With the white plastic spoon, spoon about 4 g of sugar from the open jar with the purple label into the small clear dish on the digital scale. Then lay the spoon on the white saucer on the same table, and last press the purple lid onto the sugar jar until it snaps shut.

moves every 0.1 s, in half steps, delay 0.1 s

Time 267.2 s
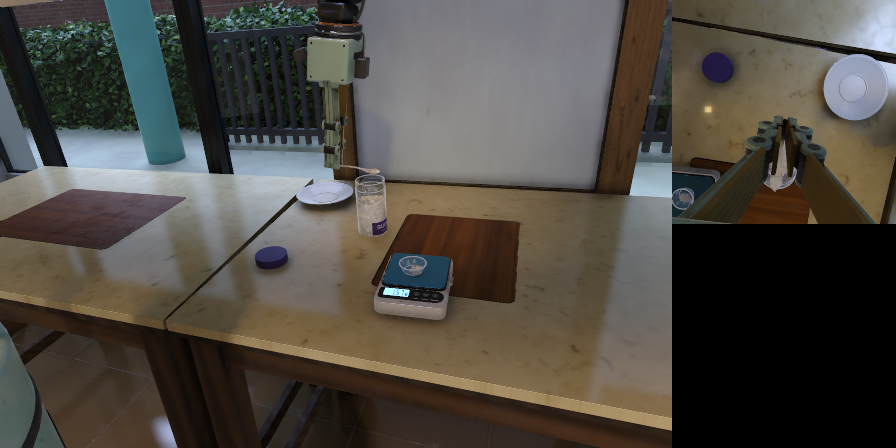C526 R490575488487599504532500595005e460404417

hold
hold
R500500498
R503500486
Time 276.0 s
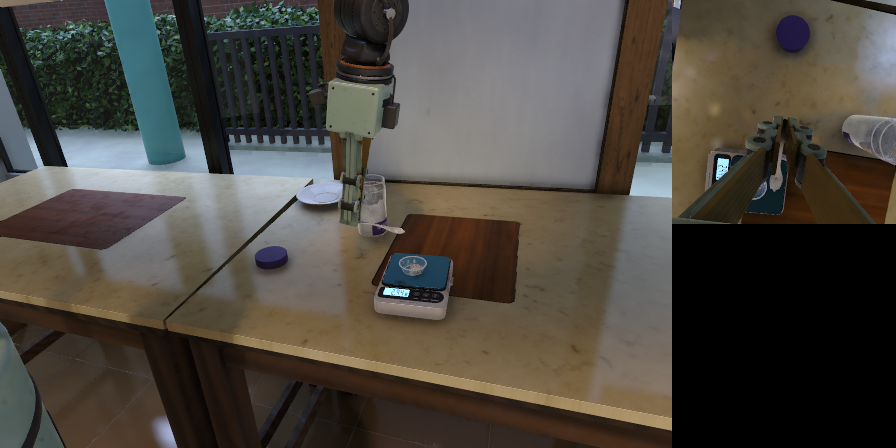C526 R499588438478597508531499595005e479399397

R520500453510500539500
R524492470513500546500
R528488483515500546500
R529484490515500546500
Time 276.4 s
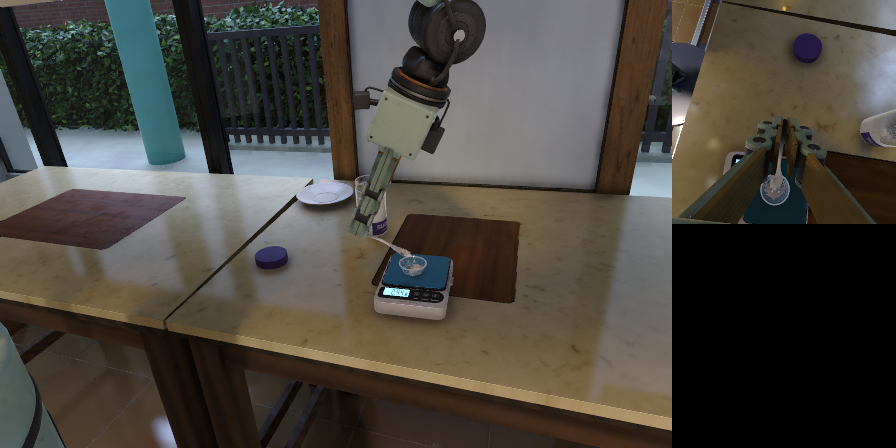C526 R504586431450585516531501595005e498408387

R528480492517500546500
R531480490517502548500
R533482490517502548500
R533486490517500546500
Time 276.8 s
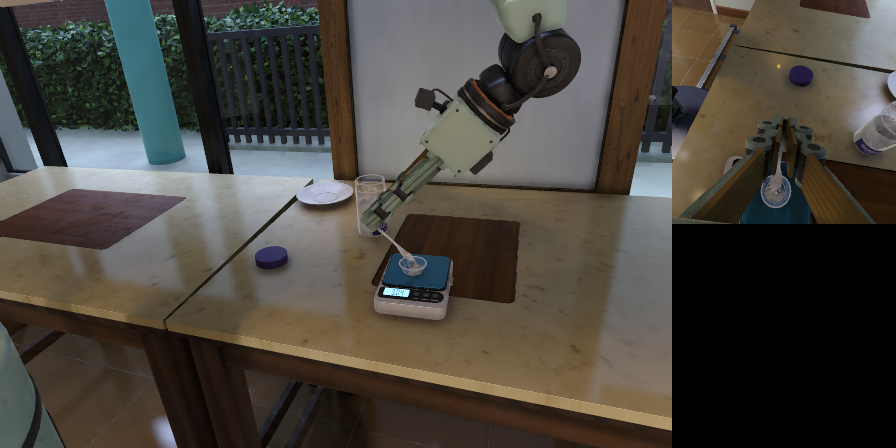C526 R510582430429567523531500595005e516425380

R531488490516500542500
R524494493512502533500
R515498495507502524500
R506500499
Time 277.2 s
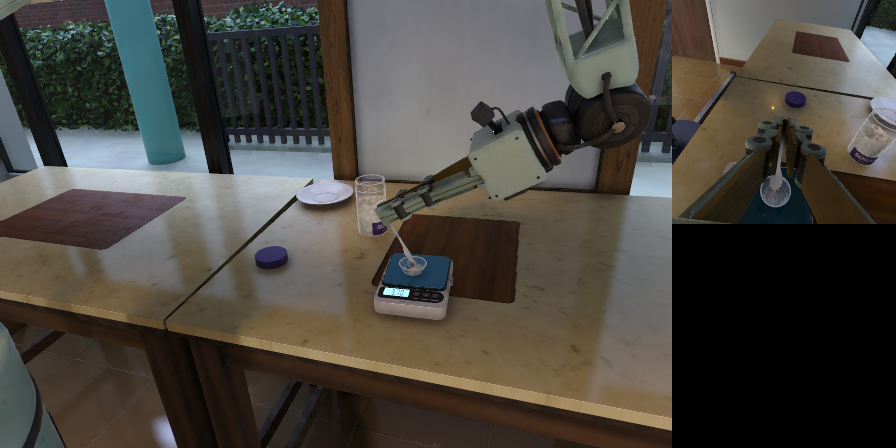C526 R515581428416546528531500595005e529442377

R502500500
hold
R500500500500500500500
hold
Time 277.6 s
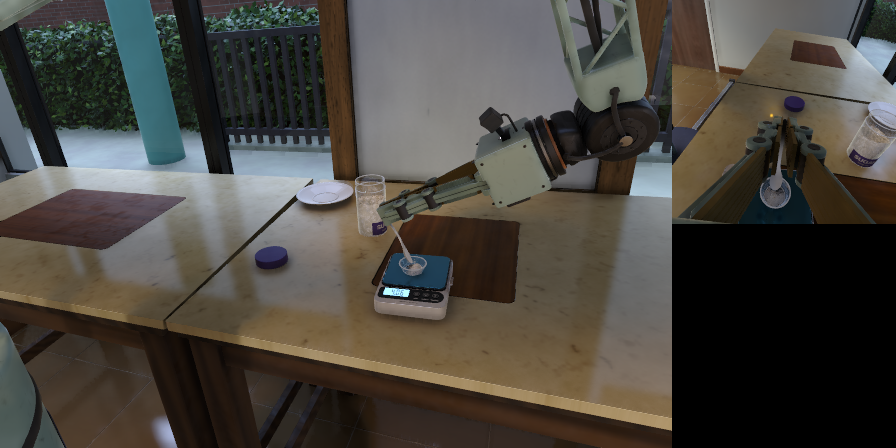C526 R515581428415545528531500595005e530443377

R498492502
R495482505499500496500
R486468518496500489500
R478454536493500484500
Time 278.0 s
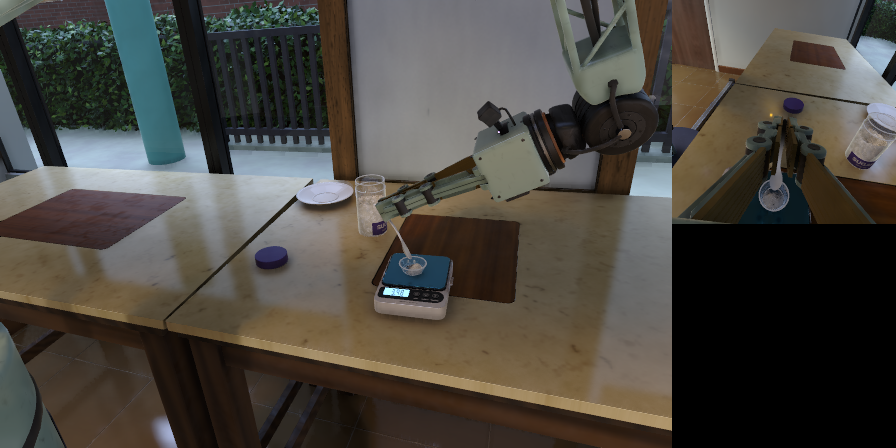C526 R514576430417549528532500595005e527438377

R469442559492498480500
R462440576493498476500
R457442589493500474500
R456444595493500476500
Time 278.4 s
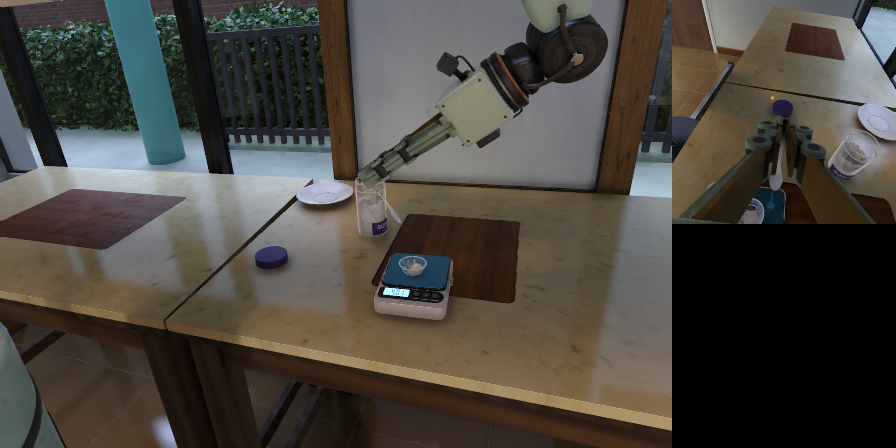C526 R506565445425562524531500595005e509419385

R457452597493502476500
R457466599493502476500
R456482603495502476500
R455500607497502477500
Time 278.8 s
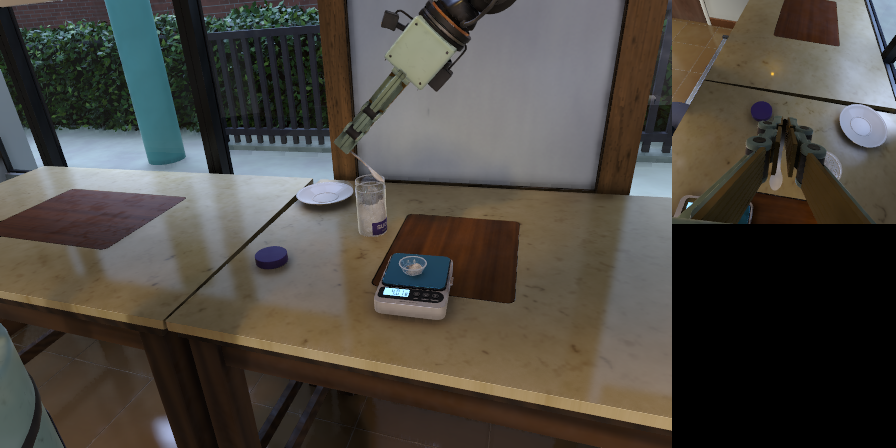C526 R496557470439577518531501595005e489407396

R455512609497502477500
R457518610495502476500
R457522612495502474500
R457526610497502475500
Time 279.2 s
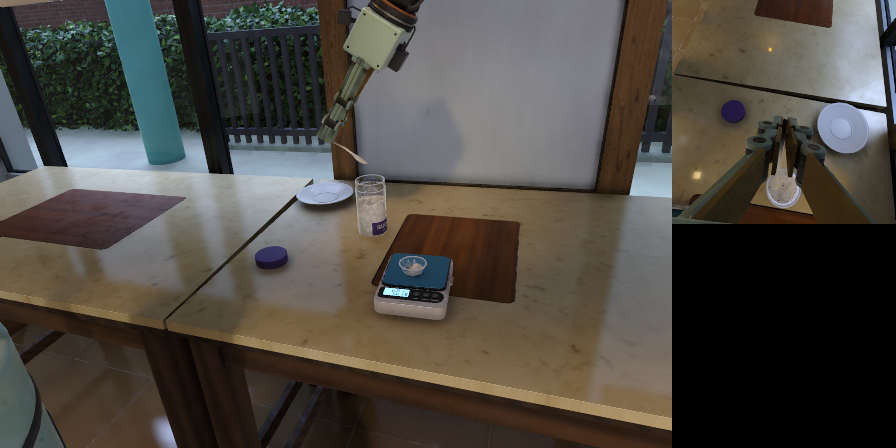C526 R487560490451586514530502595005e474408411

R460534604497502475500
R464546597497502475500
R466566587497502475500
R470582577497502475500
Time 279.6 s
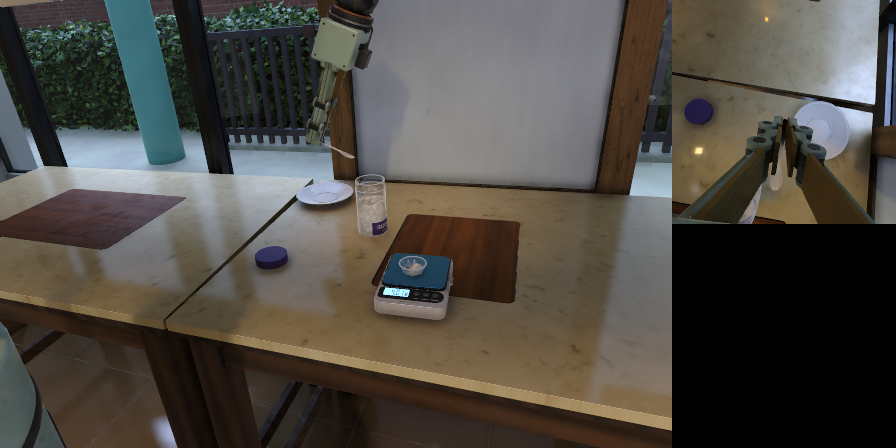C526 R478572513468594508531502595005e462415426

R473592572497502475500
R474598568497502475500
R476598565497502477500
R478594559499500477500
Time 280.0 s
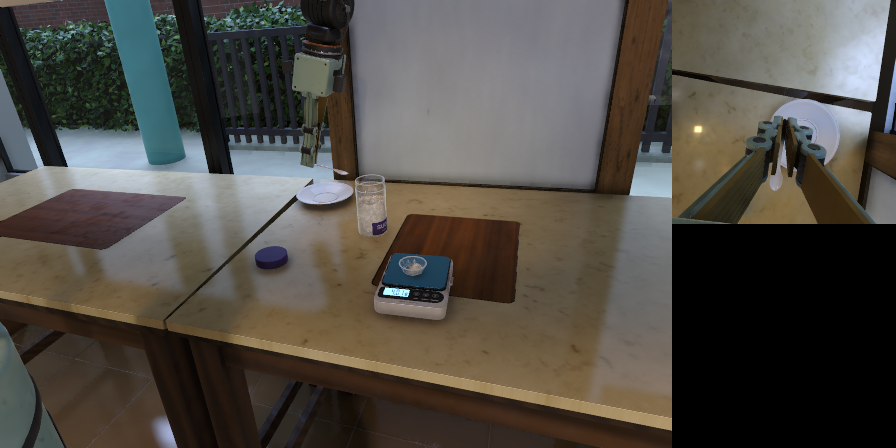C526 R473590527481598504531502595005e453429441

R484580548500500482500
R487564534501500486500
R496548522502500490500
R498534510
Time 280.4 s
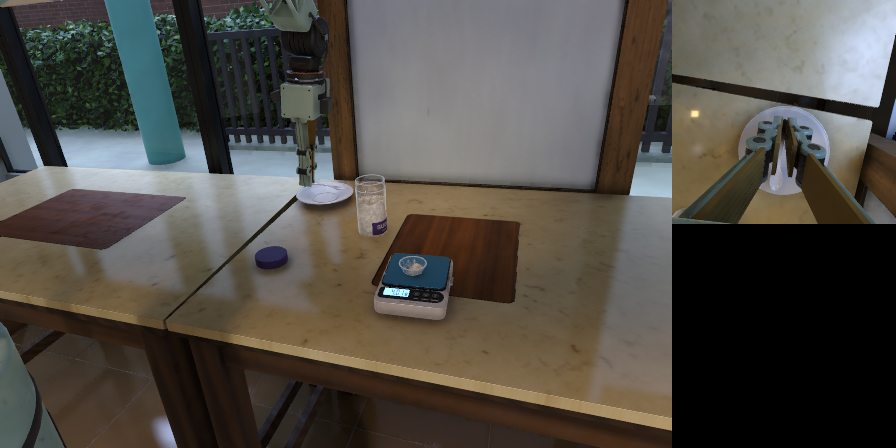C526 R470604535491600502531501595005e447441450

R502522502
R500514500
R500510500
hold
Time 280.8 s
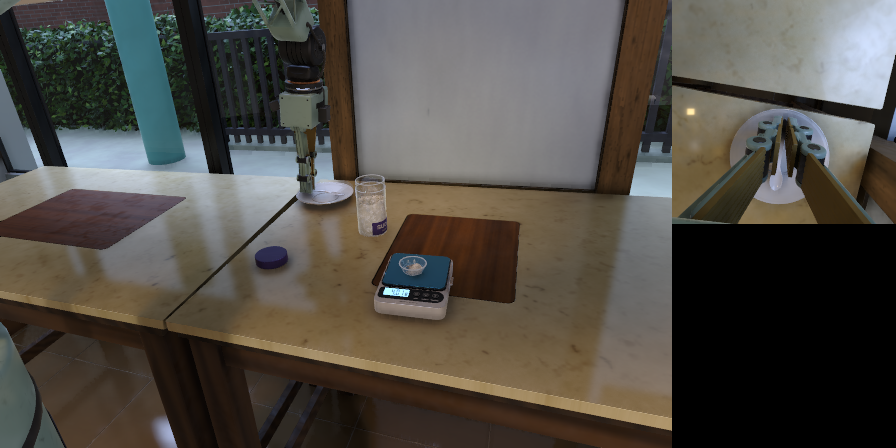C526 R470607536492600503531500595005e447443451

hold
R500500498500500500510
hold
hold
hold
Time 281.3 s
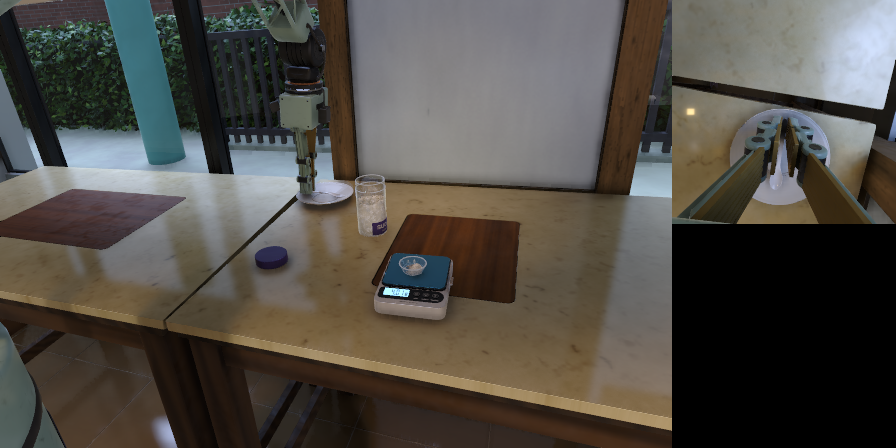C526 R470607535492600503531500595016e447442451

hold
R500496500
R500492500
R500484500
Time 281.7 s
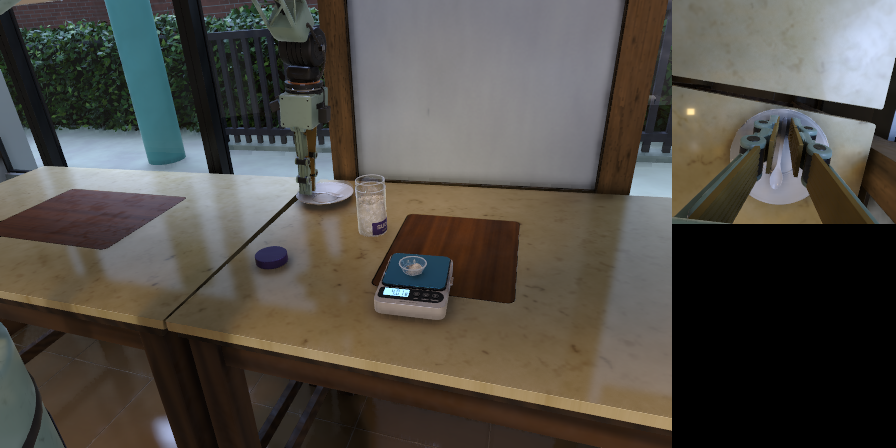C526 R470606535492600503531500595016e447442451

R500476500
R500474500
R500478500
R500488500
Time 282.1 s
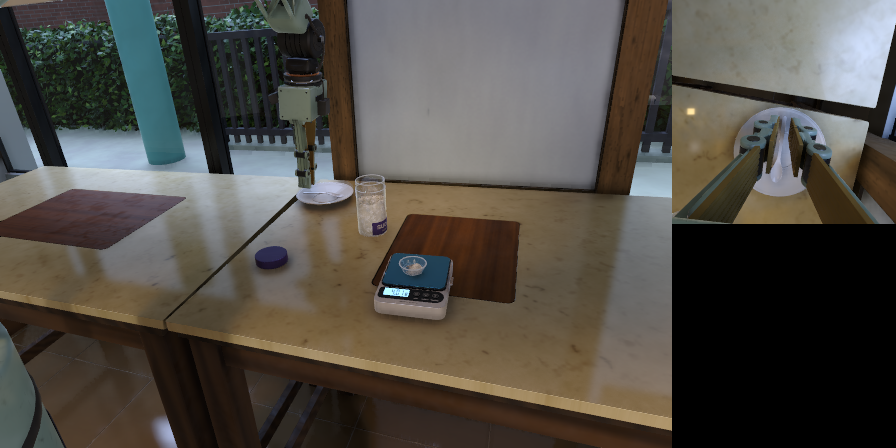C526 R470601535492600503531499595016e447439450

hold
hold
R500500498498500500540
R497496485498500500540
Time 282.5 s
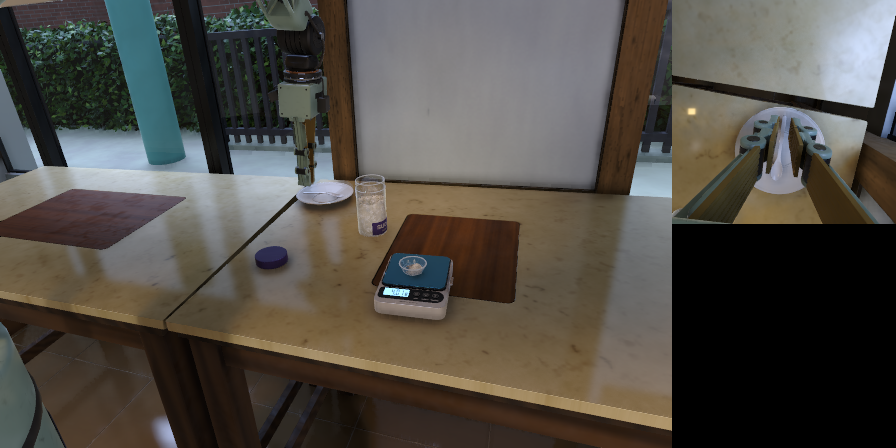C526 R470600535492600503531500595016e446438449

R492494468498500498540
R487488442499500494540
R480482418498500491540
R476478399496502491540
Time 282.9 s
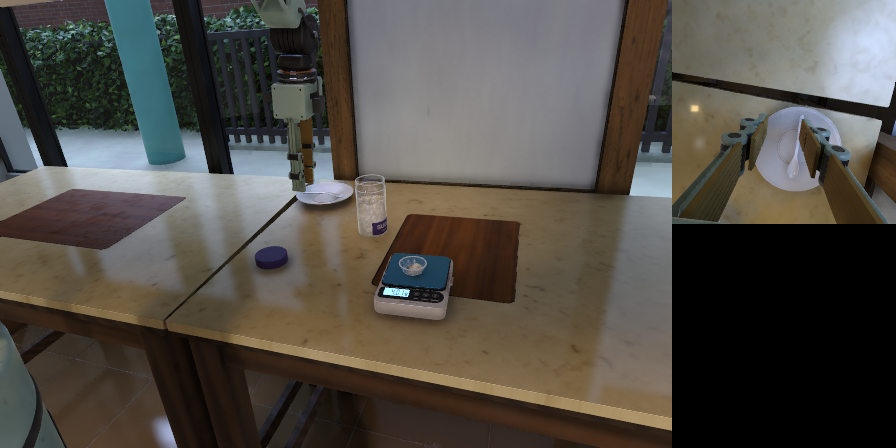C526 R467598524496600502531499595062e444428445

R474480388495500493530
R473486384495500495500
R473488384
R472492386
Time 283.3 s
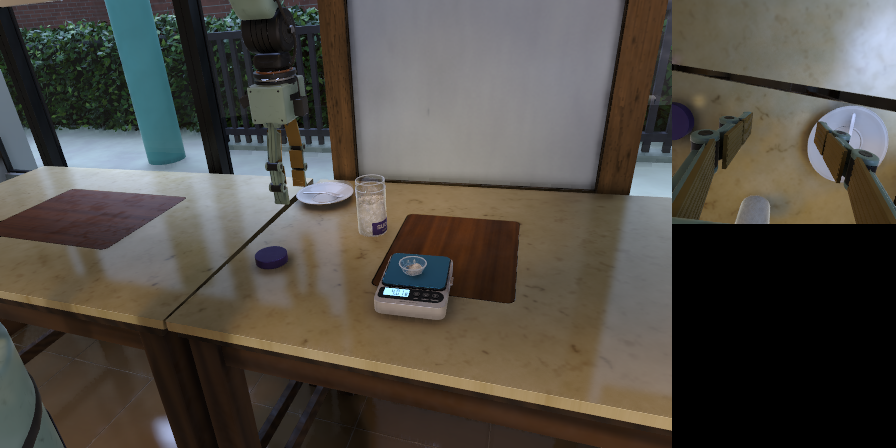C526 R461595496500600503532497595092e439412434

R475494385
R473498384
R474502386
R477508395
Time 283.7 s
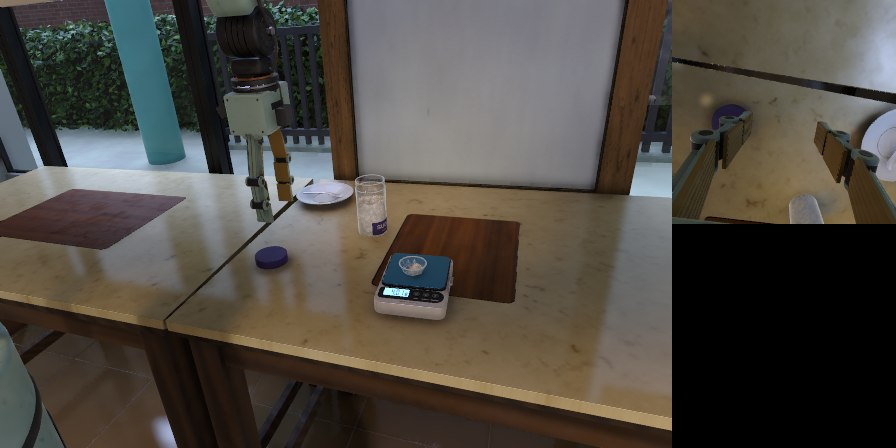C526 R455595471500600503532497595092e438402426

R479512406
R482512431
R489508455494500501500
R494504478
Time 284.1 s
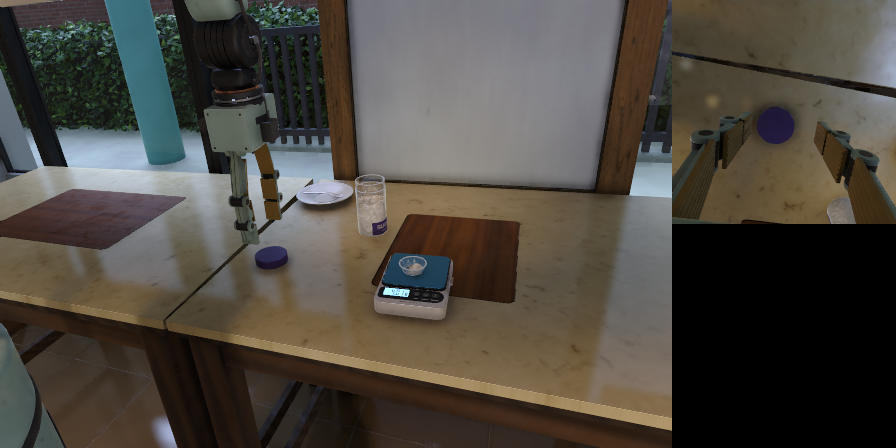C526 R452596459500600502532498595092e439400423

hold
hold
hold
R504512499
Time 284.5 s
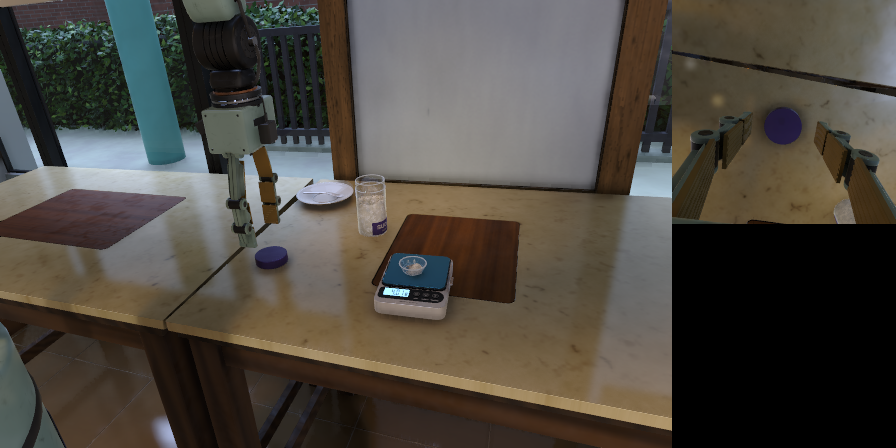C526 R452596458500600500532500595092e438400423

R509524496
R515538495
R516544493
R513546497500500500500
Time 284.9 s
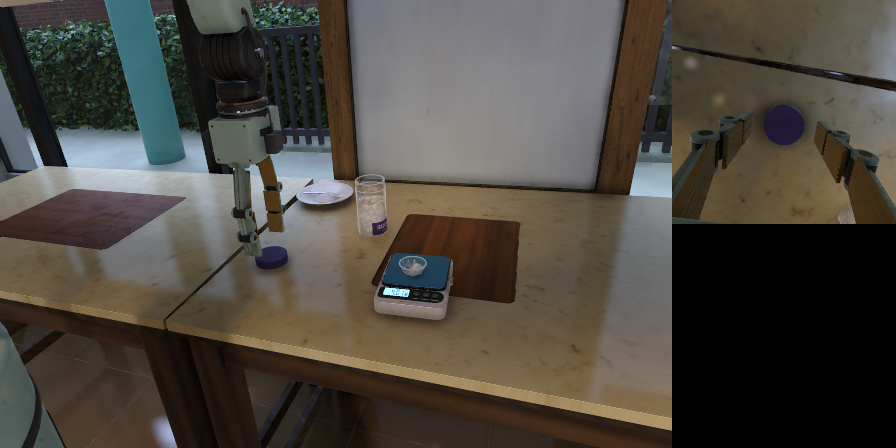C526 R454604457500600500532500595092e443406427

R507538497
R502524498
R500516500
hold
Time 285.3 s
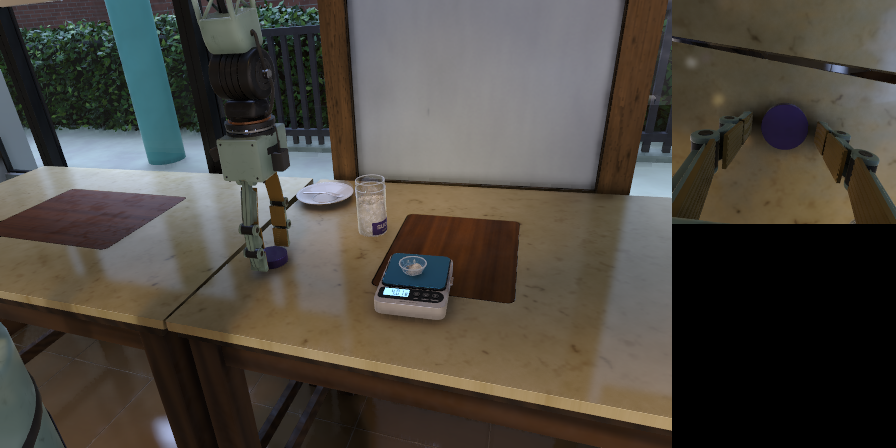C526 R455610457500600500532501595092e445411431

hold
hold
hold
R500502500500500500460
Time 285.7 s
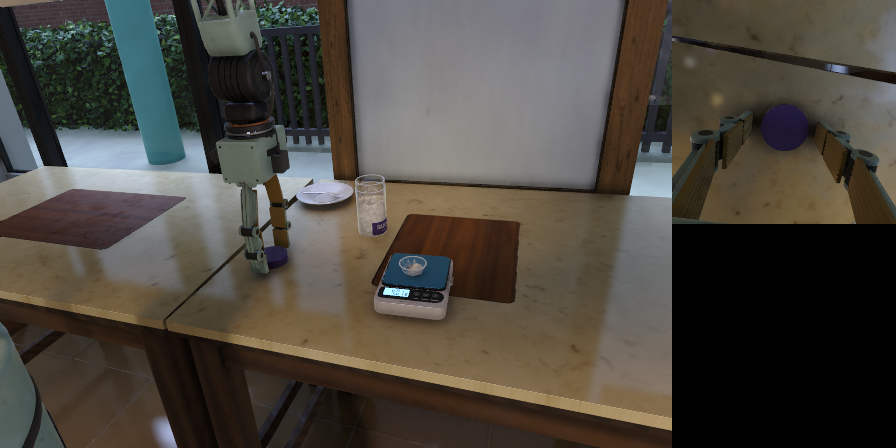C526 R455610457500600500532500595092e445411431

R500500500500500500460
R500500500500500500460
R500500500500500500460
R500500500500500500460
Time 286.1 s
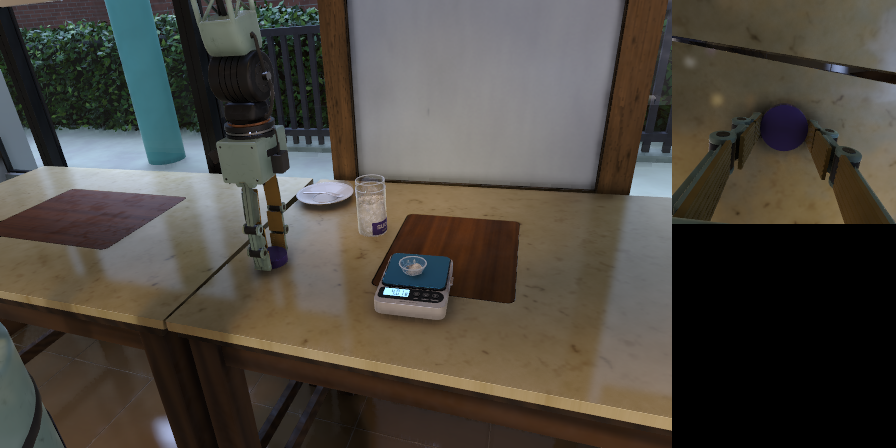C526 R455610457500600500532500595065e445411431

R500500500500500500490
R500500500500500500490
R500500500500500500490
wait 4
R500492500
R502480502
R511460506
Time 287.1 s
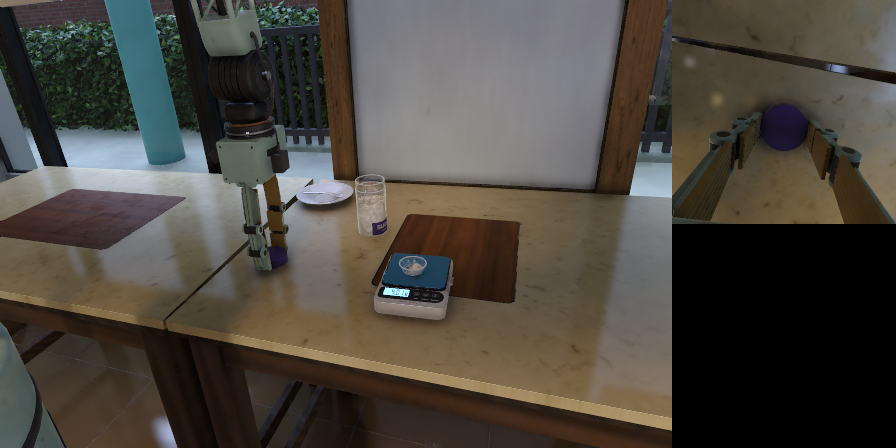C526 R455609457500600500532500595065e444409430

R522444513
R535428519
R547420528
R557416532
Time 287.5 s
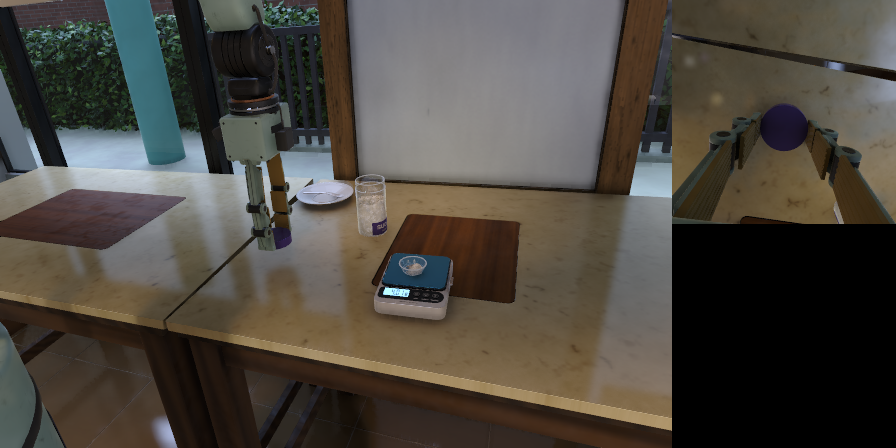C526 R462594461500600500532500595065e445400420

R560418535
R567426540
R575440544
R582462550
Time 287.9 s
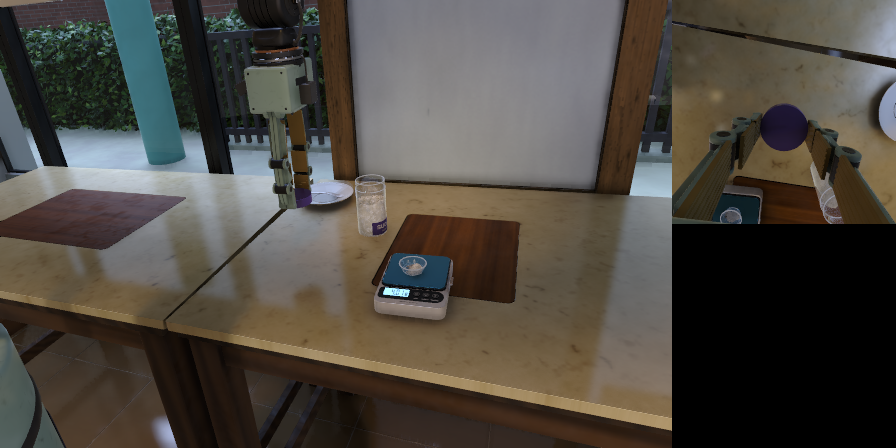C526 R474579468499600500532500595065e448394412

R590480551
R588492551
R580496547
R560498537
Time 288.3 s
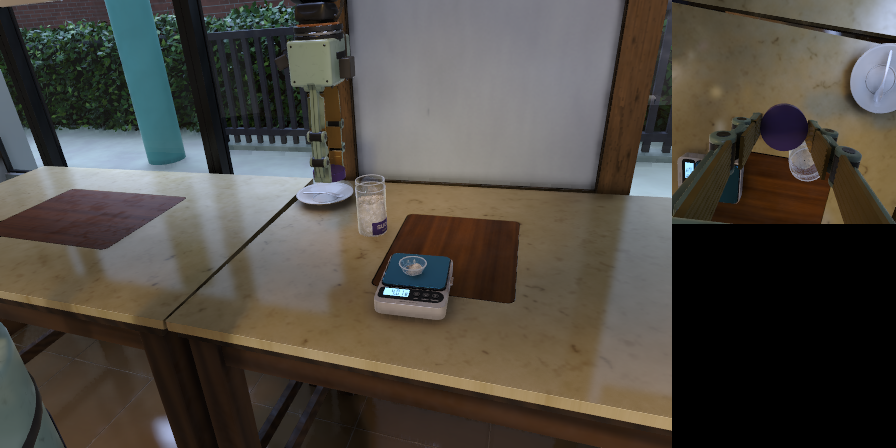C526 R494574480498600499532502595065e457400414

R540500523
R518502510
R505502503
hold
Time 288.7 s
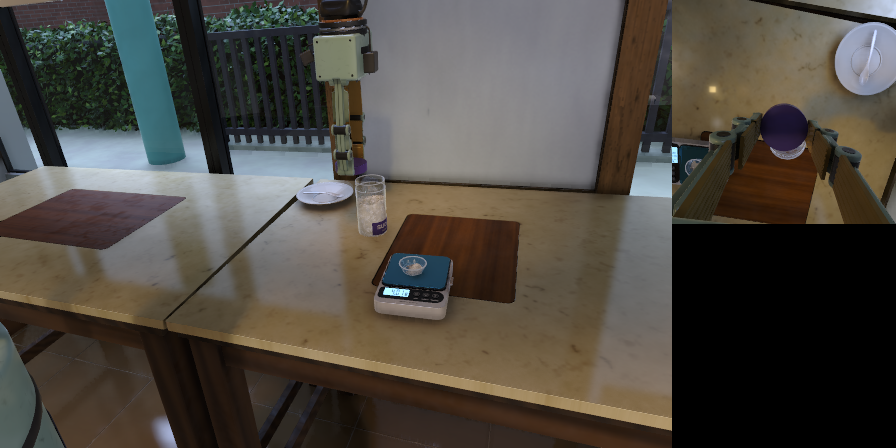C526 R500574483499600499532501595065e459402415

hold
R508502500
R518506500
R533510499
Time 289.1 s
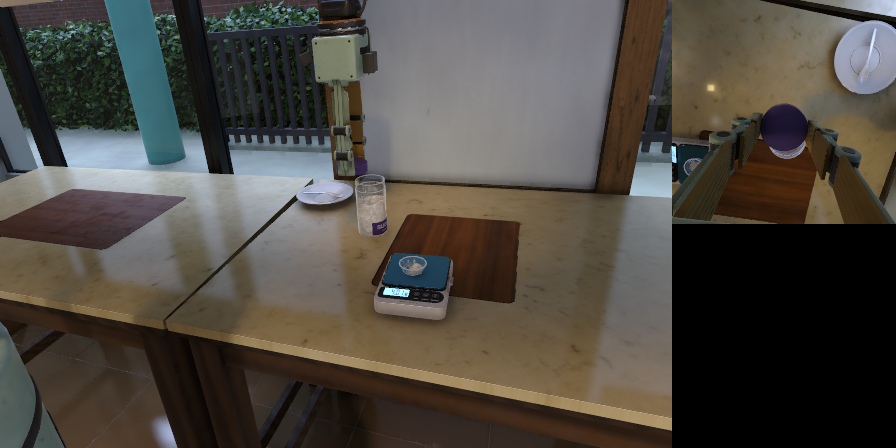C526 R501574482500600500532500595065e460402415

R539514498
R535516497
R523518499
R510518500
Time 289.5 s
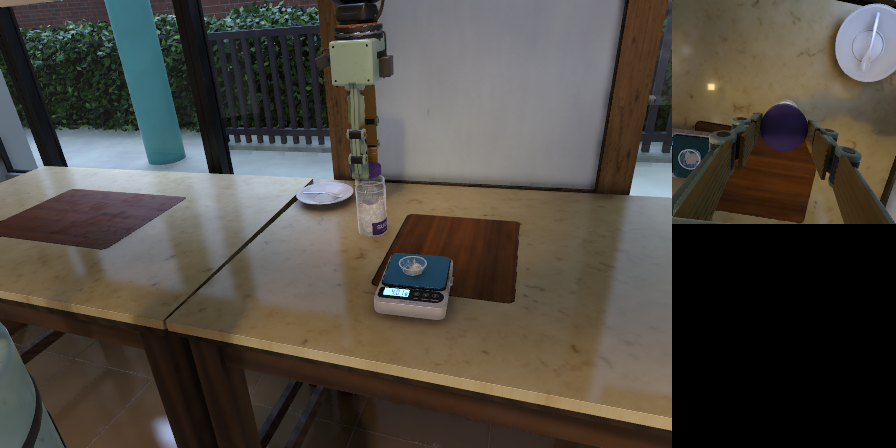C526 R509578482499600499532501595065e465406416

R502518500
R500518500
R500518500
R500518500
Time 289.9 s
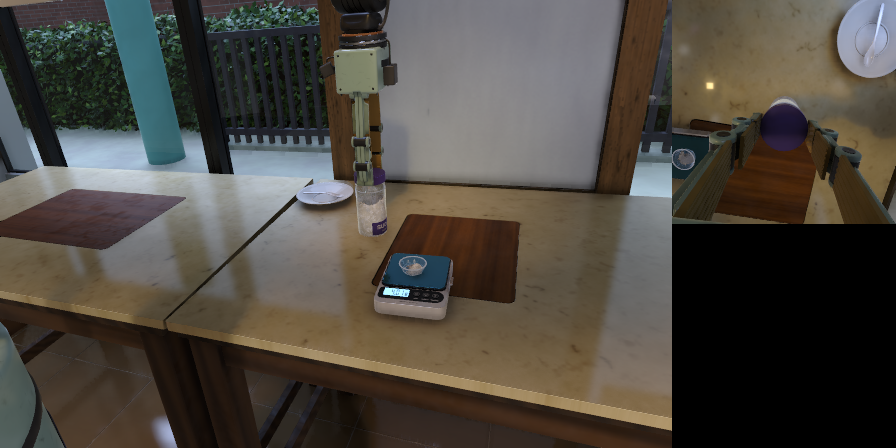C526 R509581482500600500532500595065e466408418

R500516500
R500512500
R500514500
R500518500
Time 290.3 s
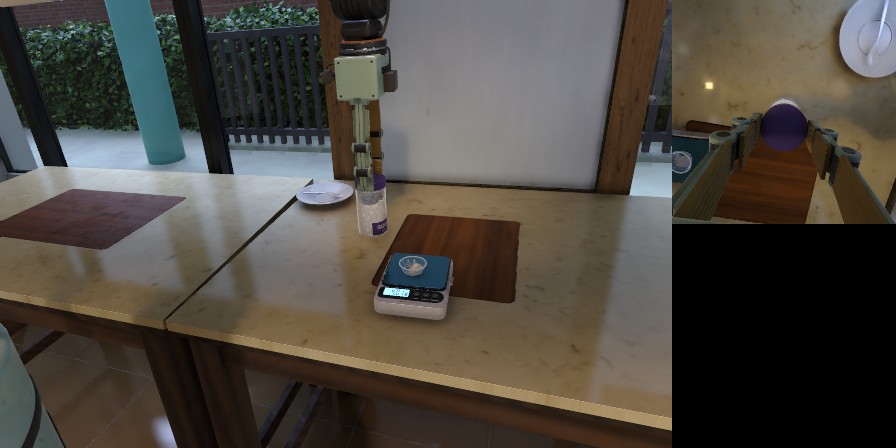C526 R509583482500600500532500595065e466409418

hold
R500520500
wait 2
R500510500500500500527
R500502500
R500500500
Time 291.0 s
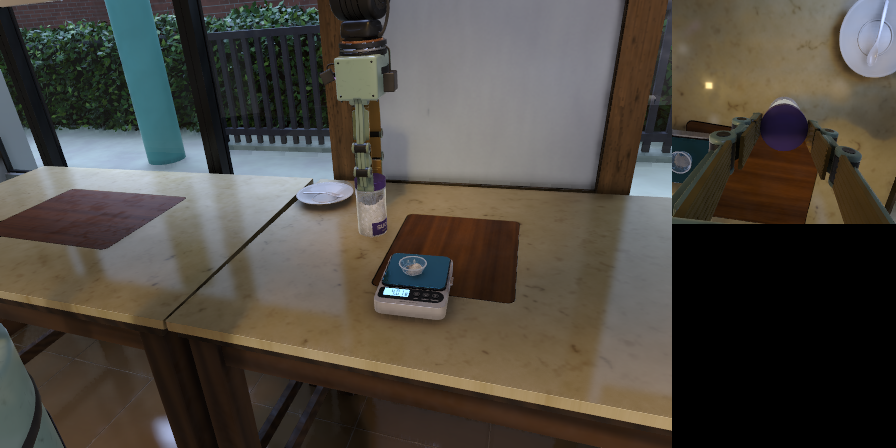C526 R509584482500600500532500595070e466409418

hold
R500492500
R500484500
R500468500
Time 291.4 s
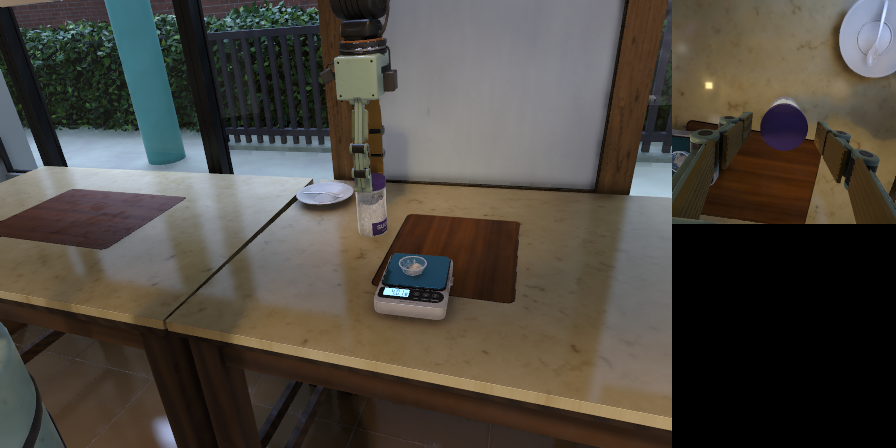C526 R509581482500600500532500595092e466408417

R500456500
R500444500
R500436500
R500432500
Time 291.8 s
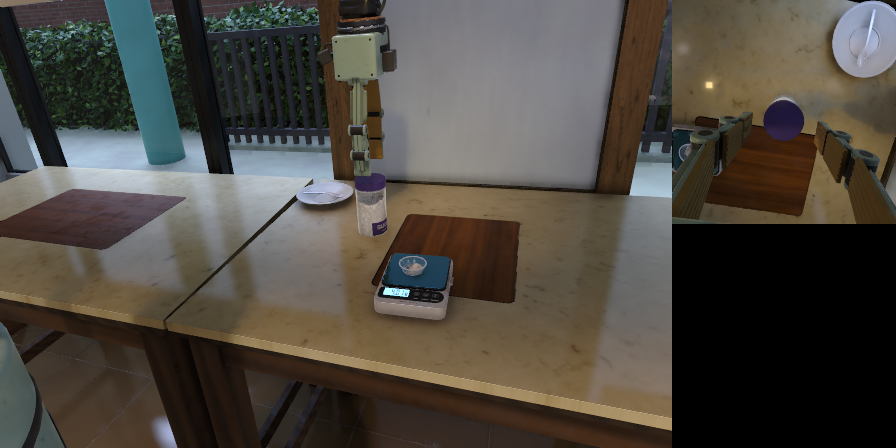C526 R509568482500600500532499595092e463402413

R500436500
R500450500
R500466500
R500484502
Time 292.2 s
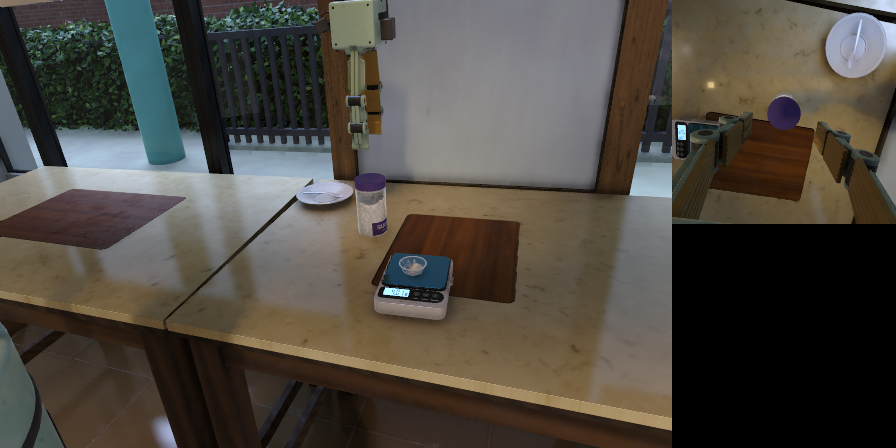C526 R509558482500600500532500595092e460396408

R500496500
hold
hold
hold
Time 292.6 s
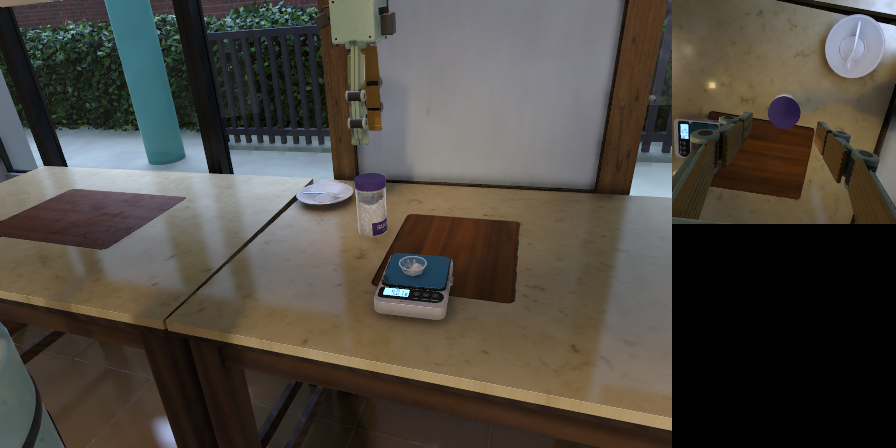C526 R509558482500600500532500595092e460396408

hold
hold
hold
hold
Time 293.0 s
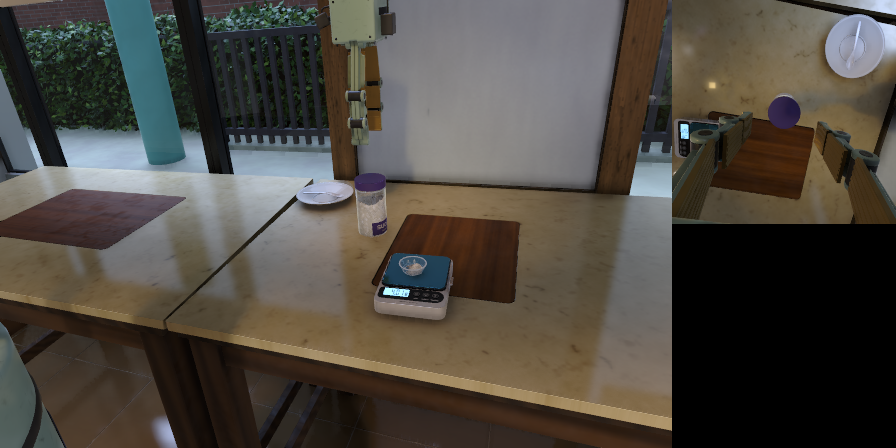C526 R509558482500600500532500595092e460396408

hold
hold
hold
hold
